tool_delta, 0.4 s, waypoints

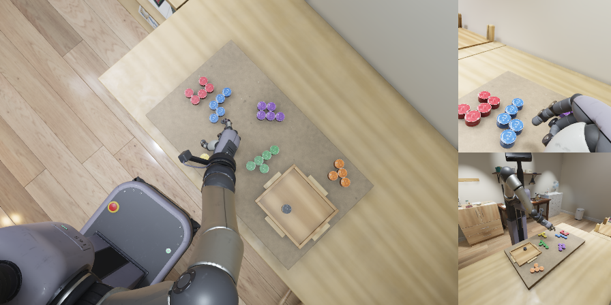R -33 899 168, -42 82 39, 69 0 73, 39, tips 13 4 105, 13 75 105, 5 36 62, -9 34 55. Base. Camera 998, 1 99 13, 100 -1 0

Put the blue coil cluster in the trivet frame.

R499548556500501500501t500499500m500500500r500500500 B500500500
